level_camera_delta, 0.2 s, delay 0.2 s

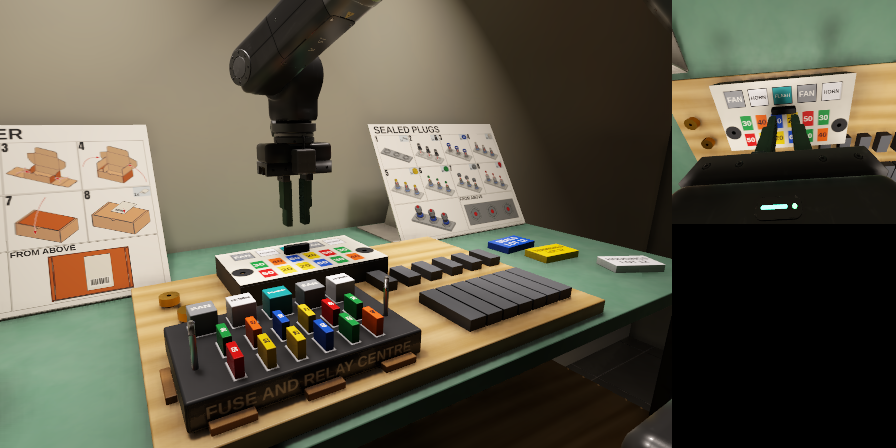R -66 153 641, 0 100 -1, 87 0 50, 20. Camera 270, 0 25 97, 100 0 0

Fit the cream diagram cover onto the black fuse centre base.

R500503499500500500534
